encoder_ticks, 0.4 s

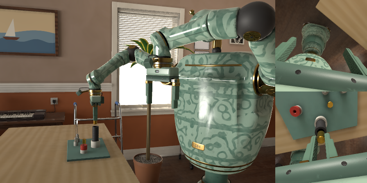R joints 11 114 -33 110 125 -69 50, 316 -531 167, 0 0 -100, -41 -91 0, 18. L joints 124 10 -97 105 148 -99 121, 348 -19 316, 0 0 -100, 0 -100 0, 110. Torso joints 383. Base. Camera 914 530 432, -64 -76 -10, -77 64 2
2173,3350,1672,3301,3474,1268,2619,18,3459,2165,947,3240,3729,925,3425,110,383,0,0,2048

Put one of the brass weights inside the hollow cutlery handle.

2153,3322,1666,3302,3428,1293,2633,0,3459,2165,947,3240,3729,925,3425,110,383,0,0,2048
